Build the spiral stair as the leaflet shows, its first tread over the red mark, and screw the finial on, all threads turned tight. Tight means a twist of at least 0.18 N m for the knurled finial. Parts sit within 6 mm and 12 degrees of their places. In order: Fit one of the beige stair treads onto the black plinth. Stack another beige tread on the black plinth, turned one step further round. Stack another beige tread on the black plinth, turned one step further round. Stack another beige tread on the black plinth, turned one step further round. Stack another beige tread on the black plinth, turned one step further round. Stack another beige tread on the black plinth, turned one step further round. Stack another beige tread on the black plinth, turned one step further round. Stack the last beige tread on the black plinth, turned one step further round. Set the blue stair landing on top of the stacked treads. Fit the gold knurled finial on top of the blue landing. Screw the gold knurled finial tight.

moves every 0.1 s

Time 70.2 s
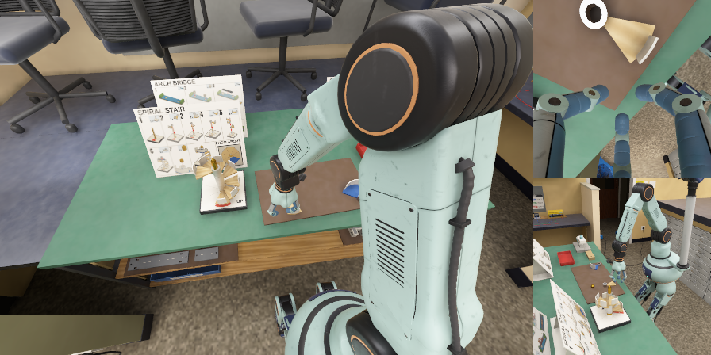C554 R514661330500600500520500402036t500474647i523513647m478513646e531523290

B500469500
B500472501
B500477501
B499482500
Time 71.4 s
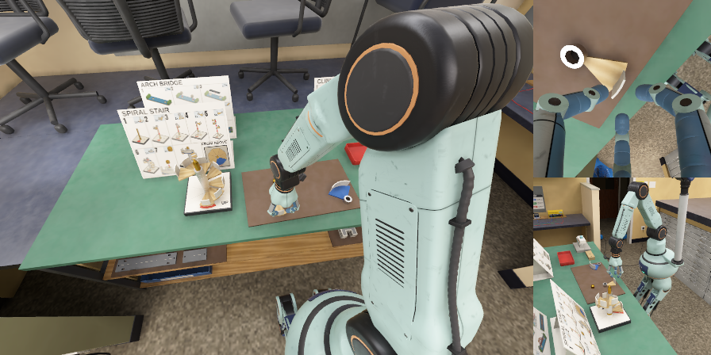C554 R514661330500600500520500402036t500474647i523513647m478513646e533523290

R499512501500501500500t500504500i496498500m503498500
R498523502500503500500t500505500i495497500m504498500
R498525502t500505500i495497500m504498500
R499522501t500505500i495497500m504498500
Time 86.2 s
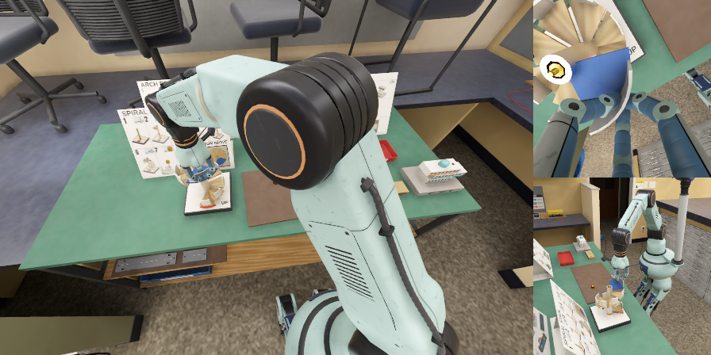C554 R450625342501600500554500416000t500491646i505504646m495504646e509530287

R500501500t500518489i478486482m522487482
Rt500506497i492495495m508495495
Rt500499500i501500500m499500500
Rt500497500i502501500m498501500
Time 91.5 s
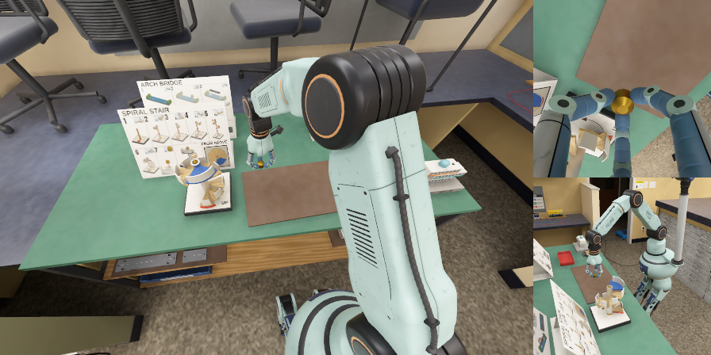C554 R493640368500600501519501402021t500482646i517509646m484510646e527533301

R459456492499491500500m509494496
R458456492499491500500
R457458492499491500500
R455460491500491501500
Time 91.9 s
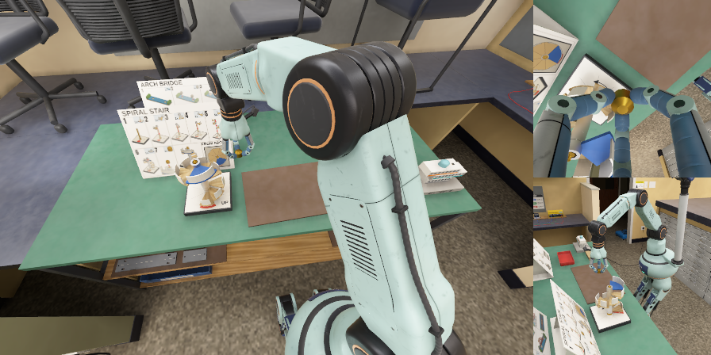C554 R474620365500600500532500405021t500482646i516509646m484509646e521531296

R452467490500491501500
R449474490499490500500
R445486490499489500500
R444497489500488501500
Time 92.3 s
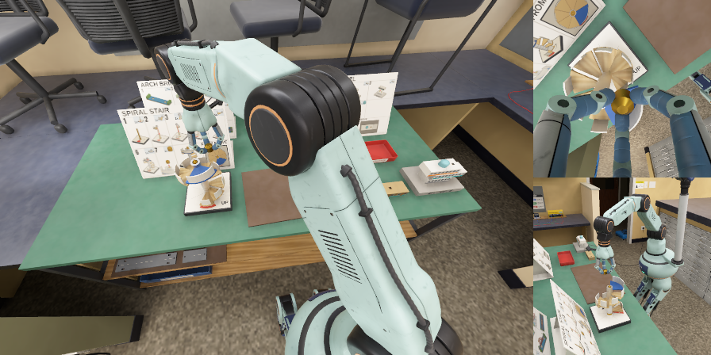C554 R451611360500600500547500412021t500482646i516509646m484509646e510536295

R453502491500490501500
R468503494500494500500
R484503497500497500500
R495501499
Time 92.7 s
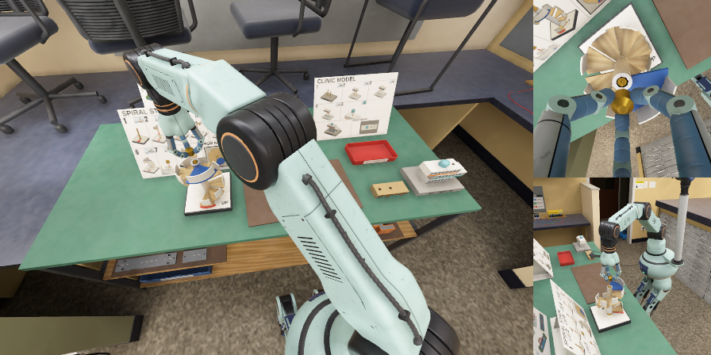C554 R439612358501600500554499416021t500482646i516509646m484509646e500545296

hold
R501500500500500501500
hold
hold
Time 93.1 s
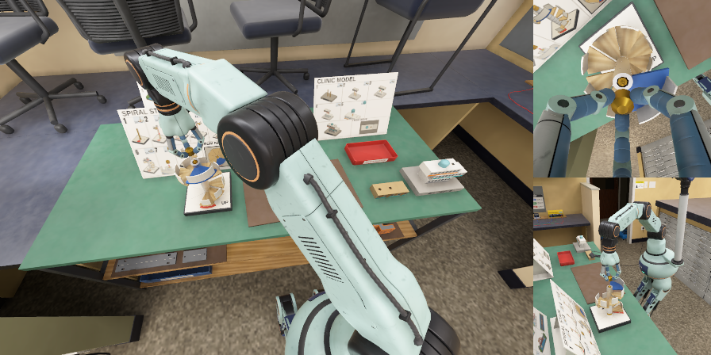C554 R439612358500600500554500416021t500482646i516509646m484509646e500545296

R500508500
R500516501
R500518501
R500514500
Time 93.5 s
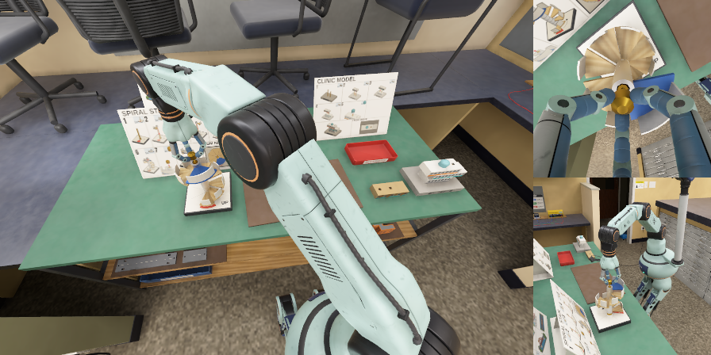C554 R439618358500600500554500416021t500482646i516509646m484509646e500546297

R500511500
R500508500
R500504500i490495496m509495496
hold
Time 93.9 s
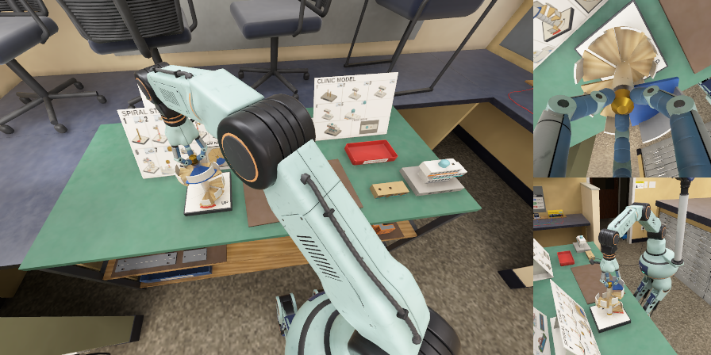C554 R439621358500600500554500416021t500482646i516509646m484510646e500546297

hold
R500501500
R500502500
R500503500
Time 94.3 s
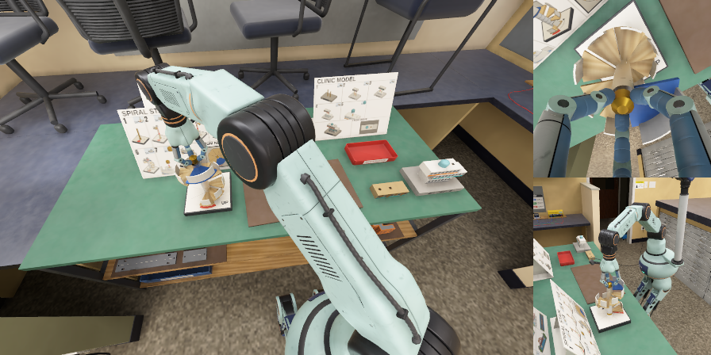C554 R439622358500600500554500416021t500482646i516510646m484510646e500546297

R500502500500504500500
R500501500500523500500
R500501500500544500500
R500501500500553499500
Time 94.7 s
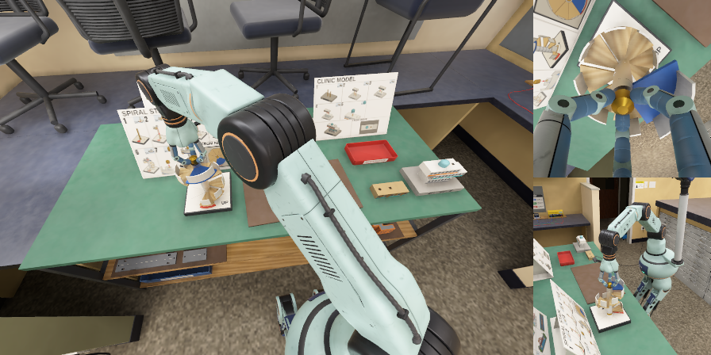C554 R439622358500600500512500401021t500482646i516509646m484510646e500546297

R500501501499555499500
R500501501499554500500
R500501501500554500500
R500501501500556500500
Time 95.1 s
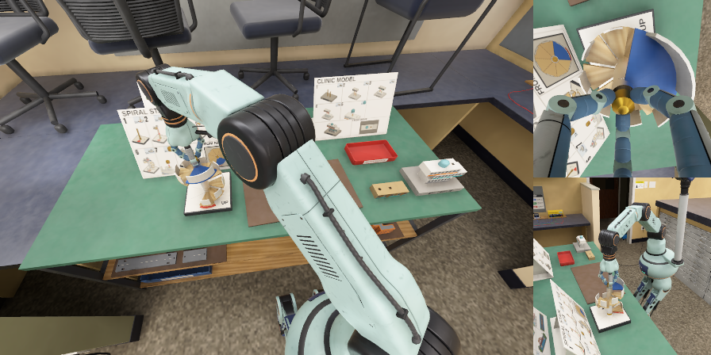C554 R439622358500600500434500425021t500483646i517509646m484510646e500547297

R500501501500555500500t499507497i489495495m508493496
R500501501500555500500
R500501501500555500500
R500501501499555500500
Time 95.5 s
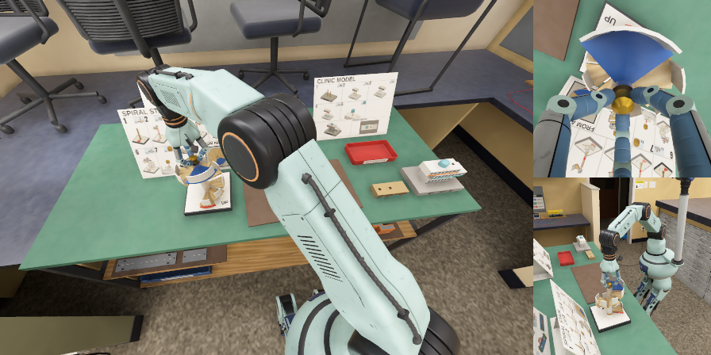C554 R439622358500600500400500499021t500482646i517509646m484510646e500546297

R500501501499554500500
R500501501500555500500
R500501501500555500500
R500501501500555500500
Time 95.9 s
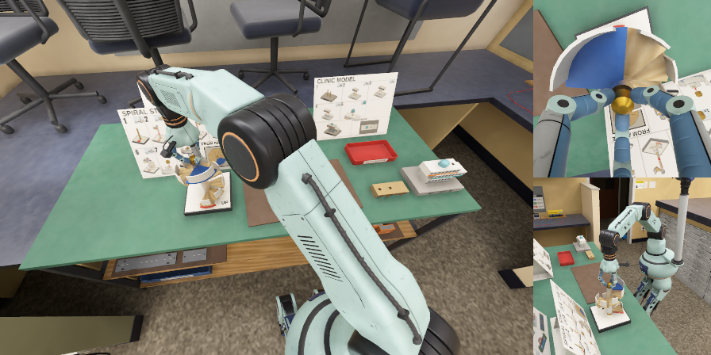C554 R439622358500600500432500573021t500482646i517509646m484509646e500546297

R501501501499555500500
R501501501499555500500
R501501501500555499500
R501501501500556499500
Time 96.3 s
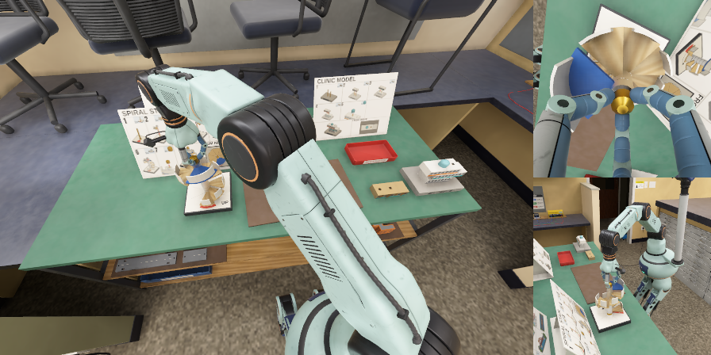C554 R439622358500600500509500600021t500482646i517509646m484509646e500546297

R501501501500555500500
R501501501500555500500
R501501501500556500500
R500501500500555500500
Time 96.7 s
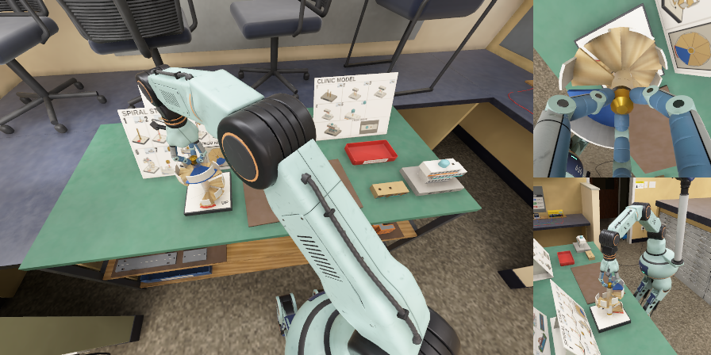C554 R439622358500600500581500559021t500482646i516509646m484509646e500546297

R500501500500555500500
R500501501499555500500
R500501500499555500500
R500501500500554499500
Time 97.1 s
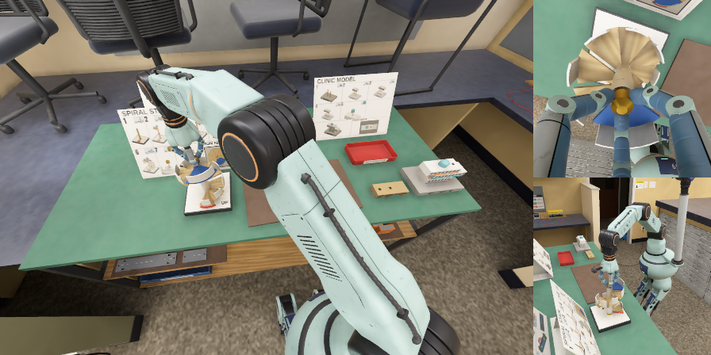C554 R439623358500600500598500480021t500482646i516509646m484509646e500546297

R500501500500551499500
R500501500500532500500
hold
hold
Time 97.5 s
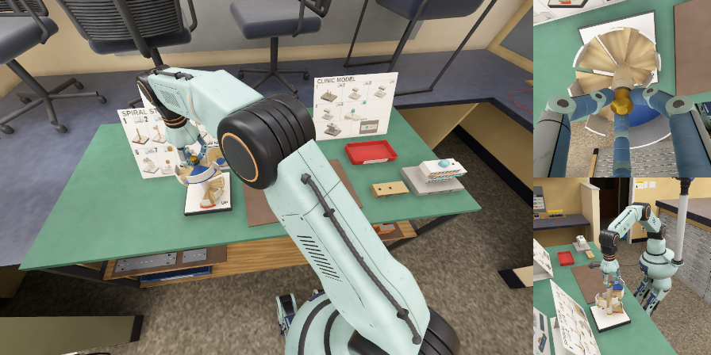C554 R439623358500600500583500444021t500481646i516509646m483509646e500546297

hold
Rt500504499i495498498m505497498
Rt500499500i499500500m501500500
R500501500500500500500t500498500i502501500m498501500
Rt500496500i503502500m497502500
hold
Ri502501500m498501500
Rt500499500i502501500m499501500
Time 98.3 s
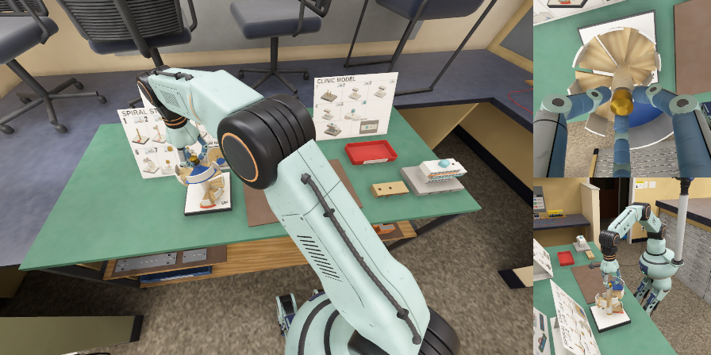C554 R439623358500600500583500444030t500477646i520511646m480511646e500546297

Rt500499500m499501500
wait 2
R500500500500487500500
R500500500500463500500
R500500500500448500500
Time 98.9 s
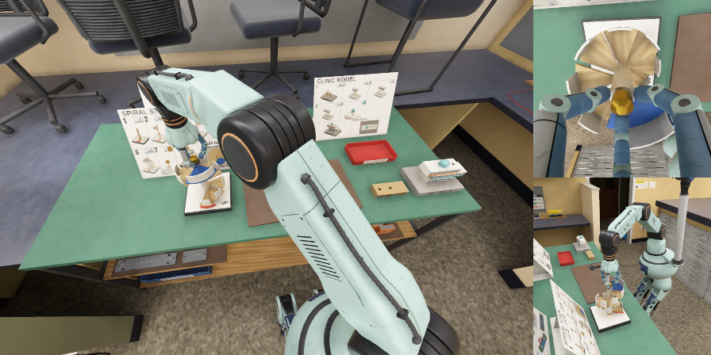C554 R439623358500600500594500467031t500476646i520512646m479512646e500546297

R500500500500443500500
R500500500500442500500
R500500500500442500500
R500500500500443501500
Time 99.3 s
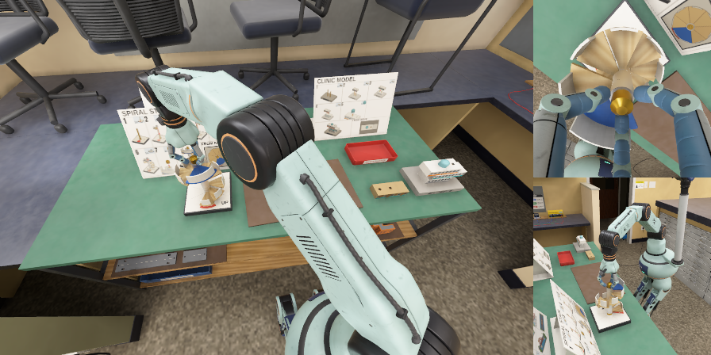C554 R439623358501600500586500552031t500476646i521512646m479512646e500547297

R500500500500443501500
R501500501501443500500
R500500500501443500500
R500500500500443500500
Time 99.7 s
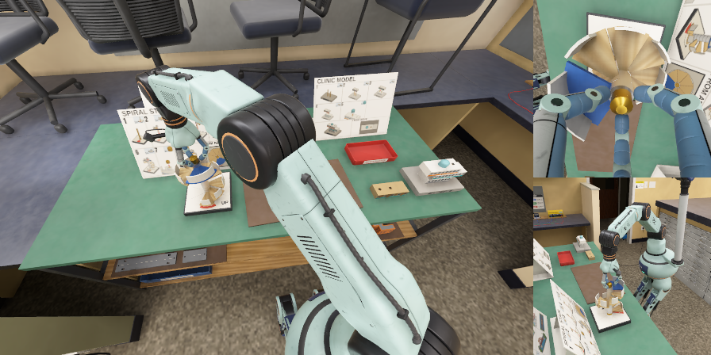C554 R439623358500600501515499599031t500476646i521512646m479512646e500546297

R500500500500443500500
R500500500500442500500
R500500500500442500500
R500500500500442500500
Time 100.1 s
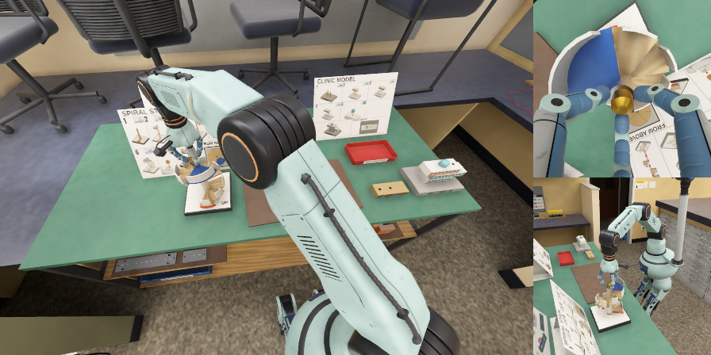C554 R439623358500600500433500574031t500476646i521512646m479512646e500546297

R500500500500443500500
R500500500500443500500
R500500500500443500500
R500500500500443500500
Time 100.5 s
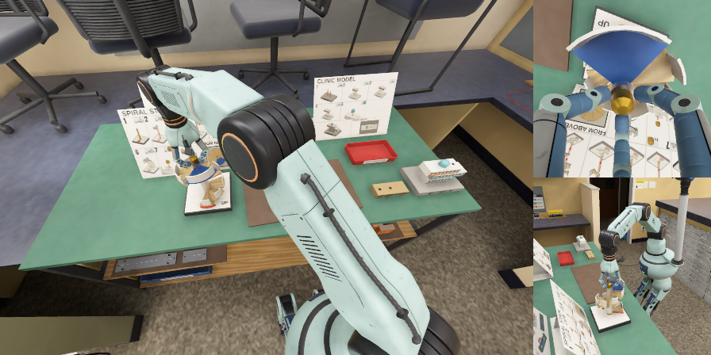C554 R439623358500600500400500495031t500476646i521512646m479512646e500546297

R500500500500443500500
R500500500500443501500
R500500500501443501500
R500500500501443500500
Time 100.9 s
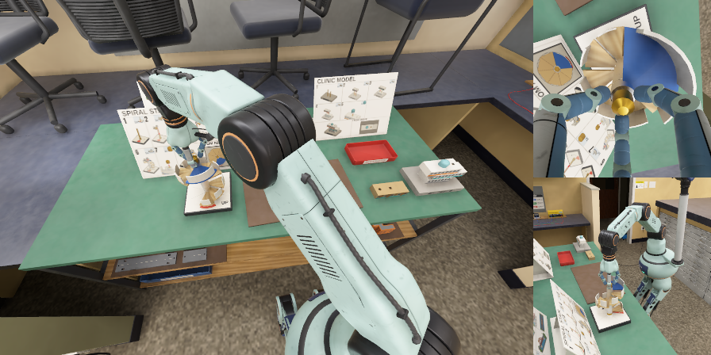C554 R439623358500600500440500420031t500476646i521512646m479512646e500546297

R500500500500443500500
R500500500500443500500
R500500500501443500500
R500500500501456500500
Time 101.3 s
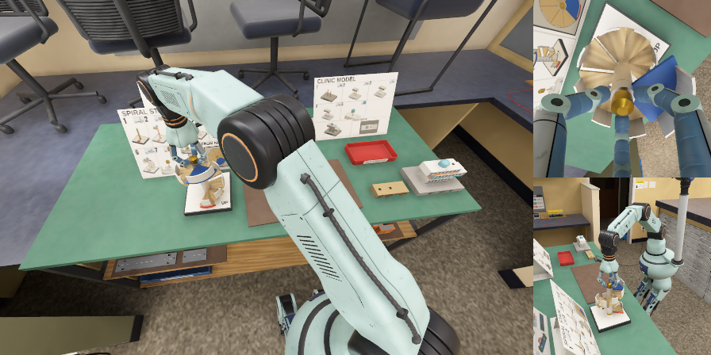C554 R439623358500600500523500403031t500476646i521512646m479512646e500546297

R500500500500479500500
hold
hold
Rt500504500i496498500m504498500
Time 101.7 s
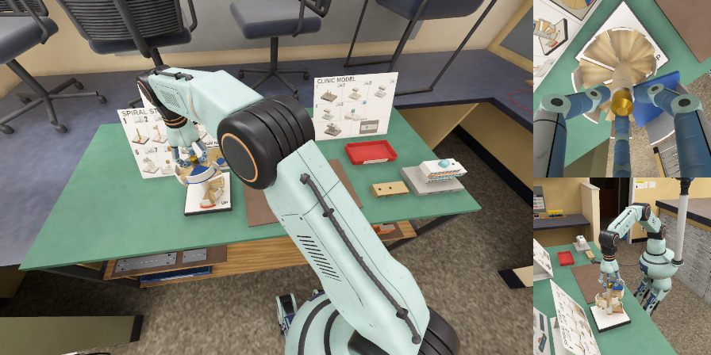C554 R439623358500600500540500408031t500476646i520512646m480512646e500546297

hold
Rt500504500m504498500
Rt500504500i496498500m500501500
Rt500505500m499500500
Rt500501500i499500500m502499500
Rt500504498i494496497m509495497
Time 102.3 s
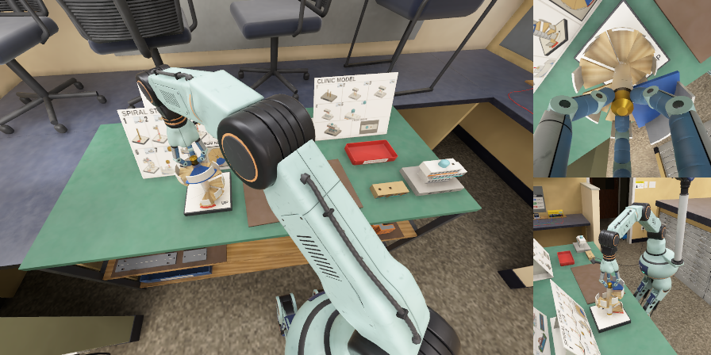C554 R439623358500600500540500408023t500481647i516510647m482511647e500546297

Rt500509495i489493493m514492493
R500500500500504500500t500512494i486491492m516491491
R500500500500524500500t500508496i491495495m510494495
R500500500500546500500t500507497
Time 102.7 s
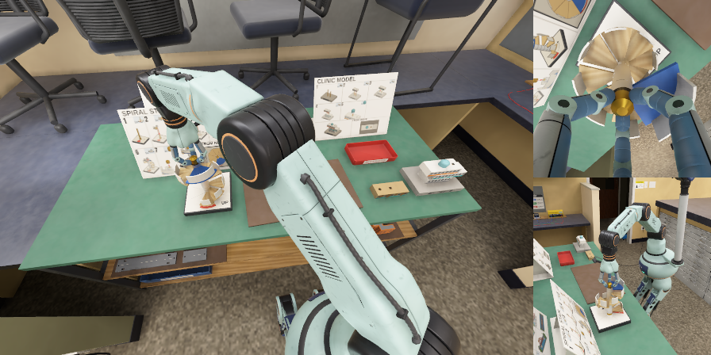C554 R439623358500600500515500401021t500482646i516509646m484510646e500546297

R500500500500556500500i490495495m510493495
R500500500500557500500t500509496i488494494m511492494
R500500500500557500500t500510495i486494493m513491493
R500500500499557500500t500511495i486493493
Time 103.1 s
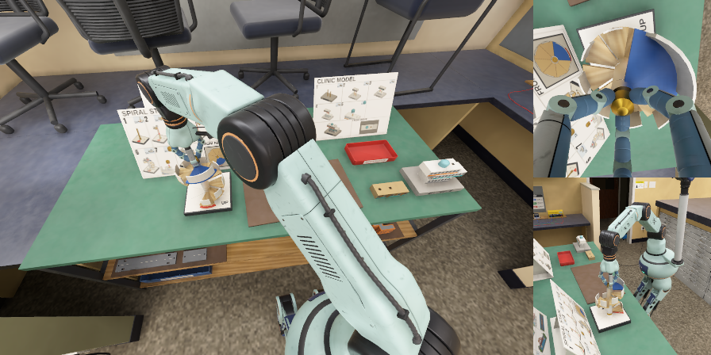C554 R439623358500600500434500425020t500482646i516509646m484510646e500546297

R500500500499557500500
R500500500500558500500
R500499500500558500500
R500499501499558500500
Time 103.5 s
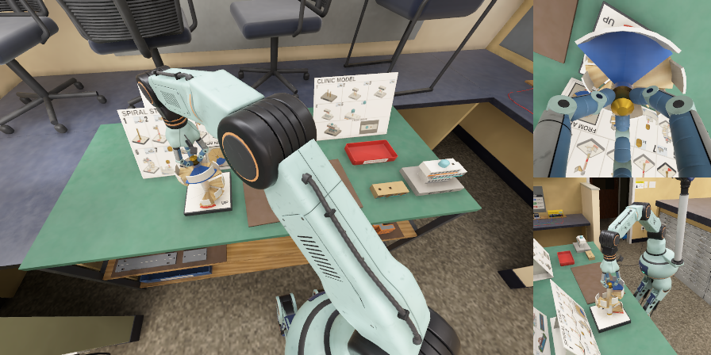C554 R439623358500600500400500503020t500482646i516509646m484510646e500546297

R500500501499557500500
R500500501500557500500
R500499501500558500500
R500499501499557500500
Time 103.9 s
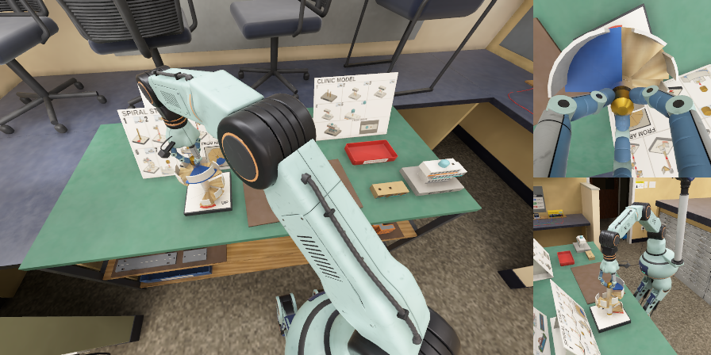C554 R439623358500600500438500579020t500482646i516508646m484510646e500546297

R500500501499557500500
R500500501500558500500
R500499501500558500500i485494493m512491493
R500499501500557500500
